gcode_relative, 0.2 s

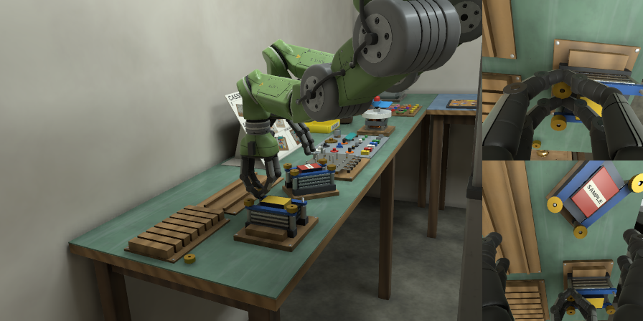R 416 -198 150, 0 0 -100, -100 0 0, 126, tips 18 -80 143, 18 80 143, -18 80 143, -18 -80 143. L 398 -21 89, 0 0 -100, -100 -7 0, 0, tips 18 4 145, 18 -5 146, -18 -5 146, -18 5 146. Base. Camera -89 858 464, 50 -82 -28, -86 -50 -7

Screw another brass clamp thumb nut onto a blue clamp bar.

T2 G91 G1 X-0.1 Y1.2 Z-0.1 A-0.1 B0.5 C-25.6 S0.0
